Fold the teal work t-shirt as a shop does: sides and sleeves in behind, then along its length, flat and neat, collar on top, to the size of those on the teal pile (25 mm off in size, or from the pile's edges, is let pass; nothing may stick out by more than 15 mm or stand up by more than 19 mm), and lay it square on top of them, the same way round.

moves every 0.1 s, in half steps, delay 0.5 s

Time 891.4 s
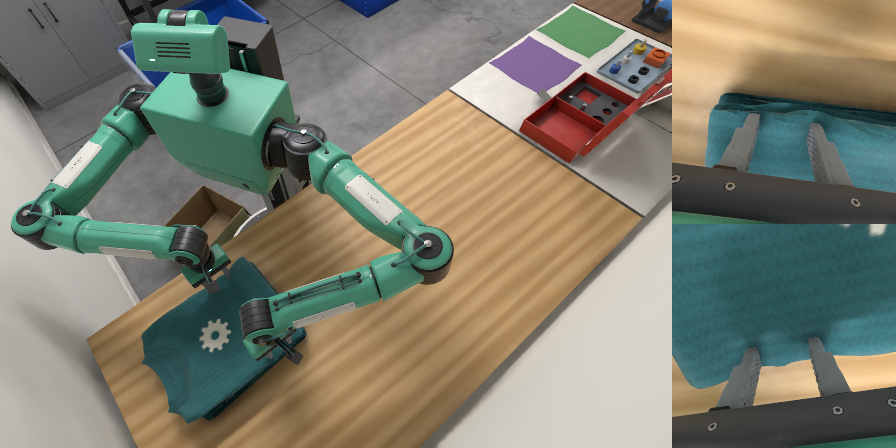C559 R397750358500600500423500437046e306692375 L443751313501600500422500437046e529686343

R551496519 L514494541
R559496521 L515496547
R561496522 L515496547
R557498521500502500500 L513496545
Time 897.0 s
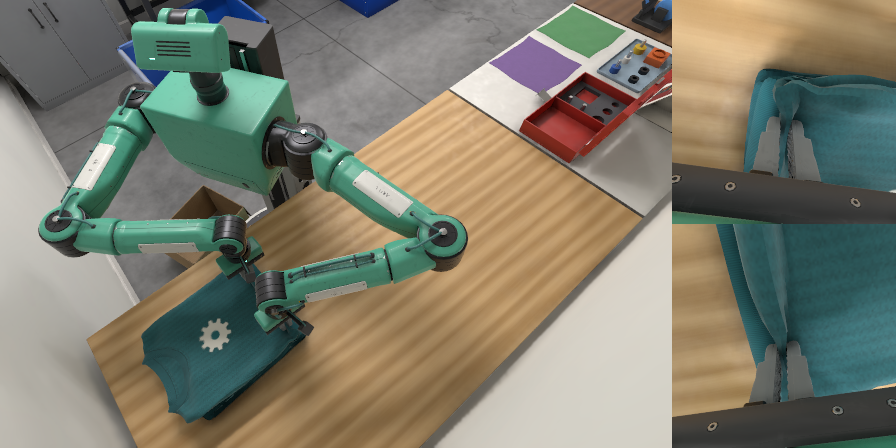C559 R417750362495600495423493437007e327689368 L446752327495600497423495437009e537688351

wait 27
L498502502
hold
L498500502
hold
hold
hold
hold
hold
hold
hold
hold
hold
hold
hold
hold
hold
hold
hold
hold
R498498502500500504500 L498498502498500500500
R498496502498500506500 L498496502496502502500
R498496504496500506500 L500494502494502506500
R500492504494500508500 L500492504494500508500
R502490504491500510500 L500490504491500510500
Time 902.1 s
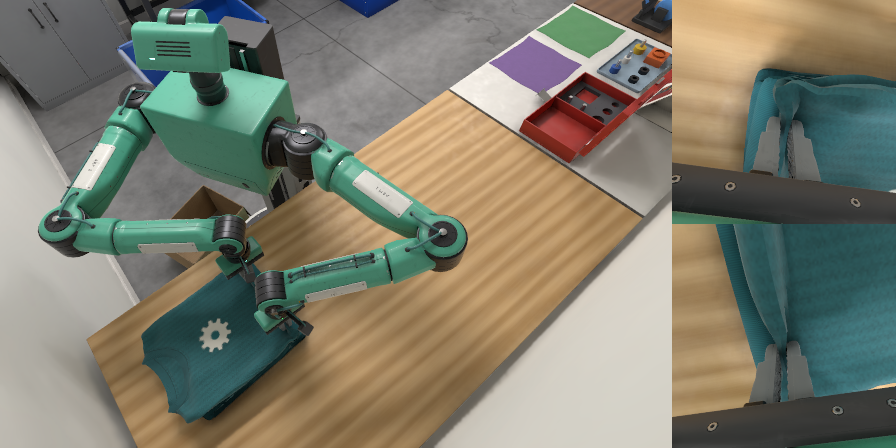C559 R417750362495600495423493437007e327689368 L446752327495600497423495437009e537688351

R502492504489502509500 L502490504489500509500
R502494506491502512500 L502492504491500510500
R504496508491500512500 L502496504491502510500
R504498506491500512500 L502498506491502510500
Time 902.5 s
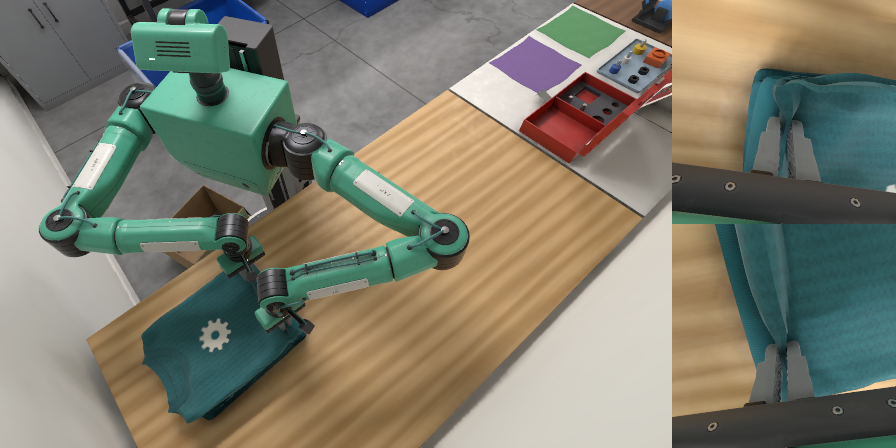C559 R417750362491599494423489437007e329688368 L446751327493600494423491437009e538688352

R504498506491502510500 L502496506491500510500
R506498506491502510500 L502496504491500510500
R504498506491502510500 L502498506493502510500
R504498508491500510500 L504498506494502508500
